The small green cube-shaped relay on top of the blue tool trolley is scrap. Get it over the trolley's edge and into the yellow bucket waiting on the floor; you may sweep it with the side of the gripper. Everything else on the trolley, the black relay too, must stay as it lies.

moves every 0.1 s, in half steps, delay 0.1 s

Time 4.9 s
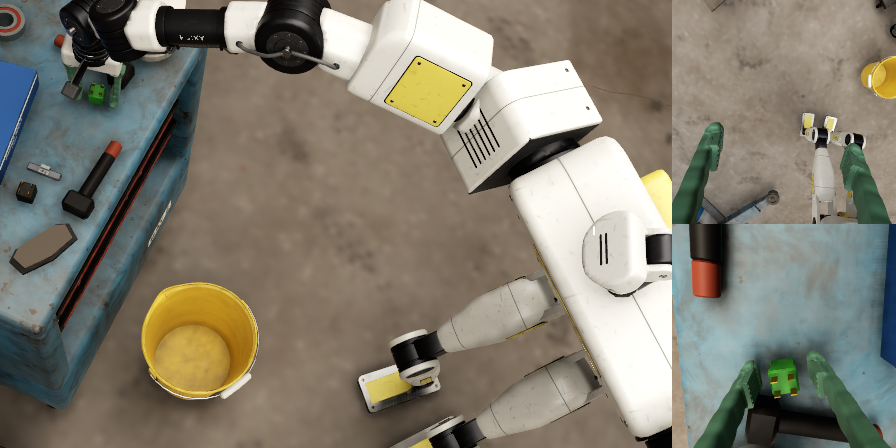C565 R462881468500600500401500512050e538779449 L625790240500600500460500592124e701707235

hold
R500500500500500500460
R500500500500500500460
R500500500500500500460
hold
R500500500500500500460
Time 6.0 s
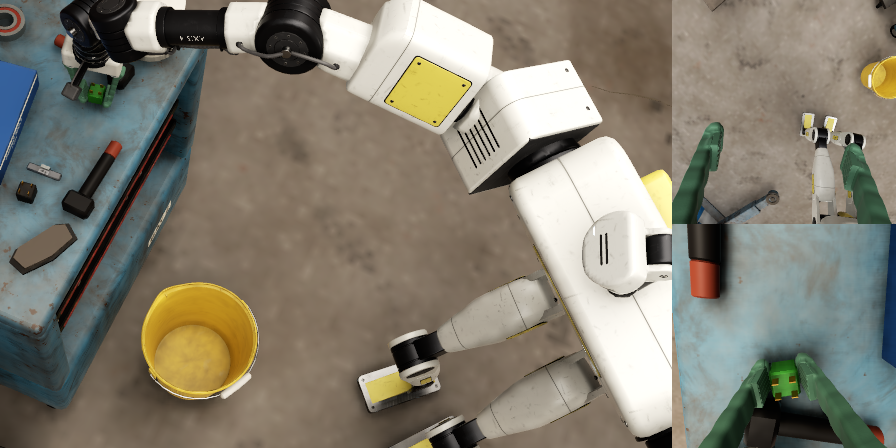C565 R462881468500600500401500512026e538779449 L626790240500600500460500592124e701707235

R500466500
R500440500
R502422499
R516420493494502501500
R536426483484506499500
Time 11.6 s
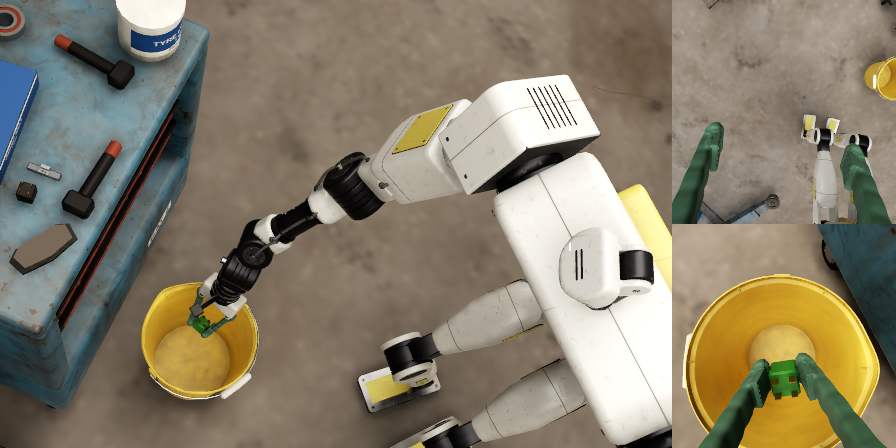C565 R524999397474593475422495562026e588884436 L625805240501600500460500592124e700721233

R499536498e503540501 L499536498e499538498
R500538500e504540500 L500538500e501538497
R497532499e507542506 L500534500e503536501
R497522497e514542520 L503522501e505532506
R495508498e511526515 Le505518506
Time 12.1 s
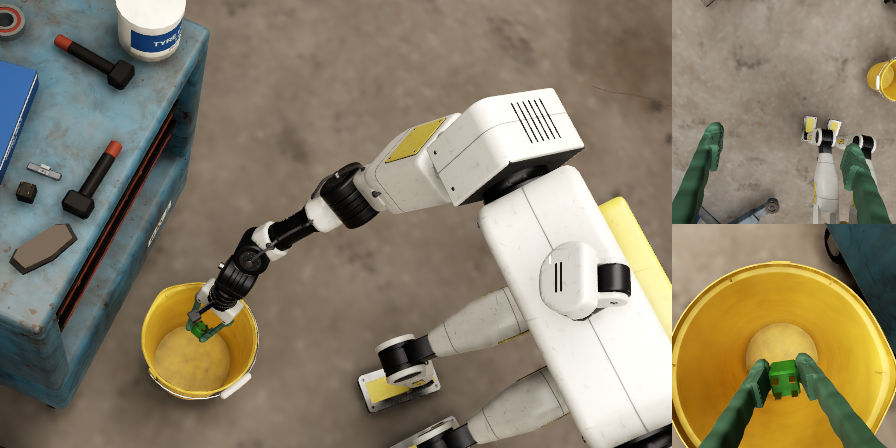C565 R524999397474593475422495562026e589895436 L625815240500600500460500592124e701731233

hold
hold
hold
hold
R501502502500500500529
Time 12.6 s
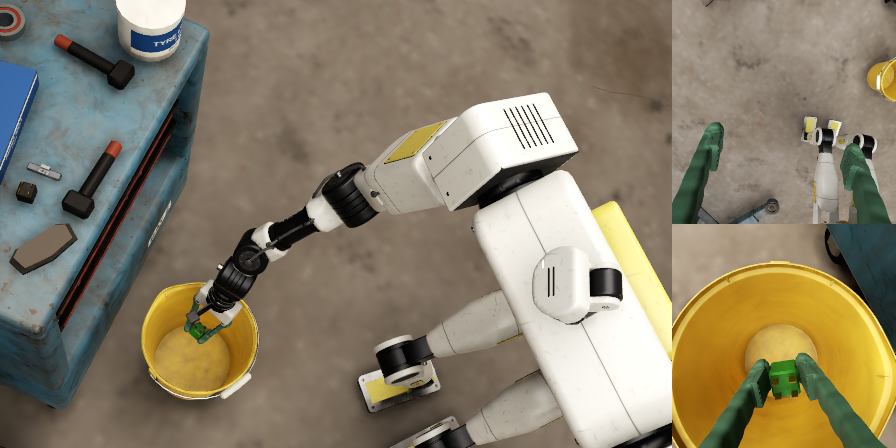C565 R523999397474593475422495562026e590898438 L626816240500600500460500592124e701733234

hold
hold
hold
hold
hold
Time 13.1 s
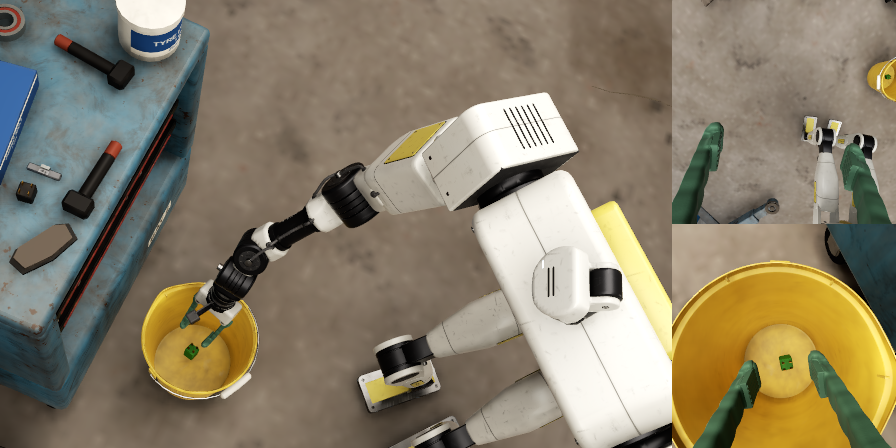C565 R523999397474593475422495562055e590898438 L625816240500600500460500592124e701733234

R500498500500500500540
R503480501502500499540
R504458505505500496540
R508438507509500491540
R510426508514500487534
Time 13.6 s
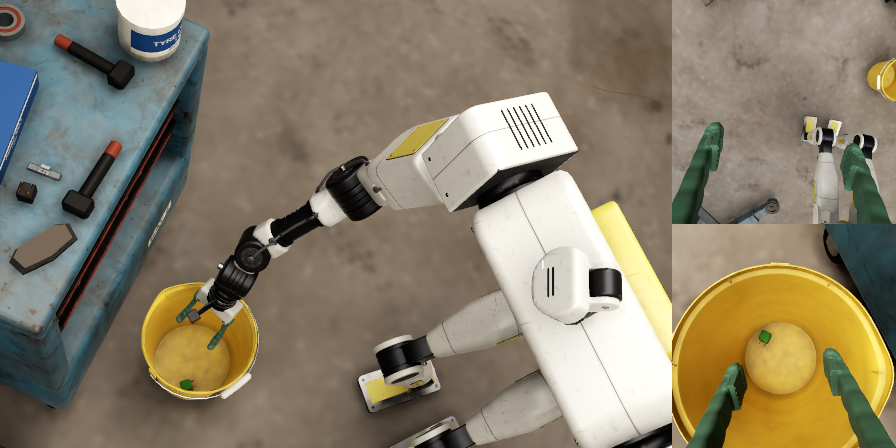C565 R523999397475594477422495562090e593898444 L625816240500600500460500592124e701733234

R511414510519500485500
R511406510520498482500
R512410512518498483500
R509422511516500486500
R508440507511500491500
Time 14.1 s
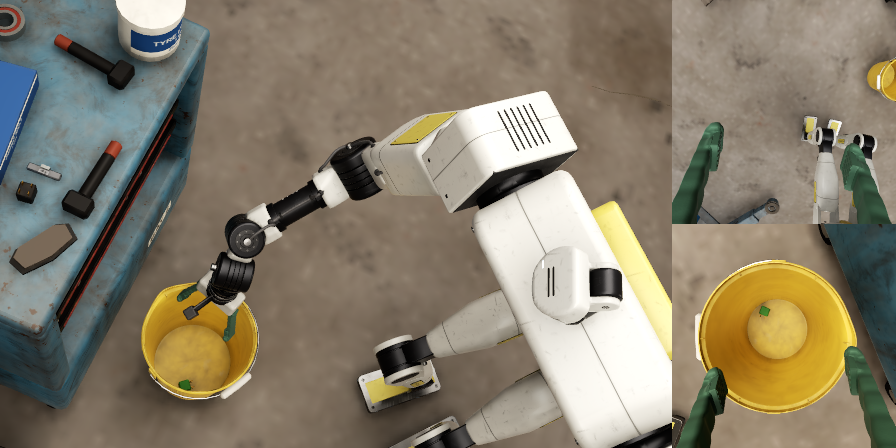C565 R526998400487599493421494561124e594896452 L625816240500600500460500592124e701733233

R504456505507500492500
R503478501
R500494500
hold
hold
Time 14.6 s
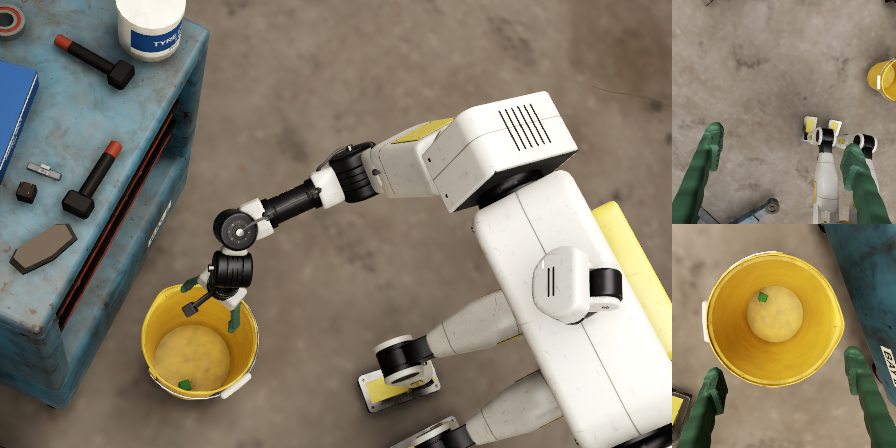C565 R528988402492600499421494560124e593896450 L625816240500600500460500592124e701733234

hold
hold
hold
hold
hold
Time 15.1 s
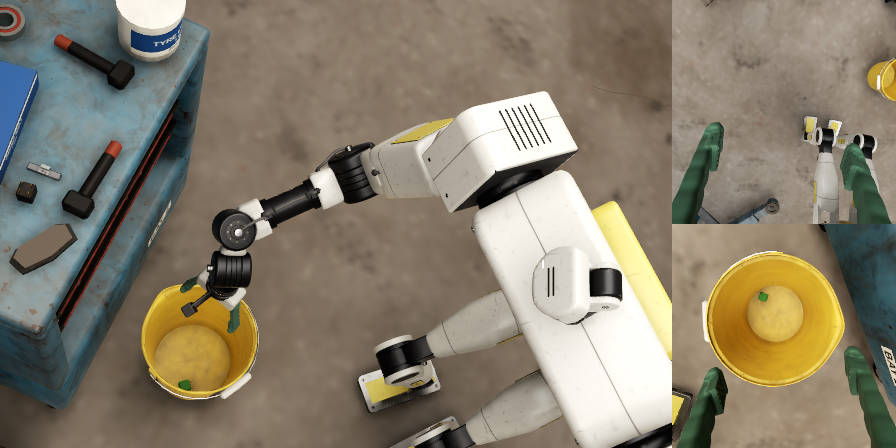C565 R527988402492600499421495561124e592896450 L625816240500600500460500592124e701733233

hold
hold
hold
hold
hold
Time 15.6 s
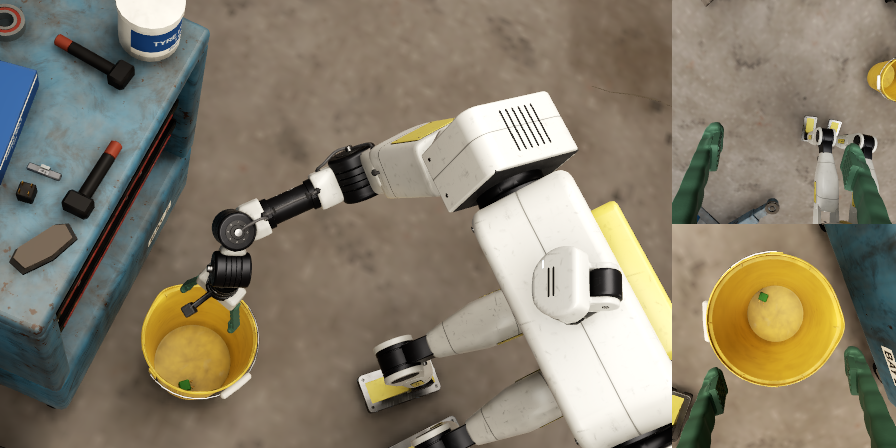C565 R527988402492600499421495561124e592896450 L625816240500600500460500592124e701733233

hold
hold
hold
hold
hold
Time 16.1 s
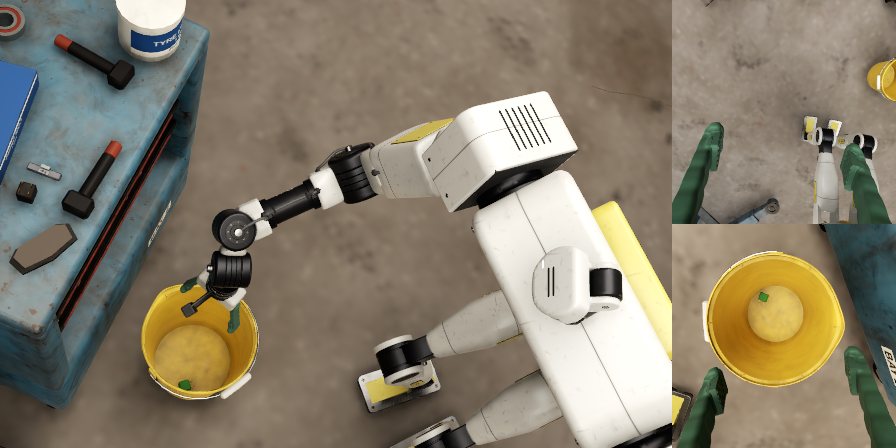C565 R527988402492600499421495561124e592896450 L625816240500600500460500592124e701733233

done
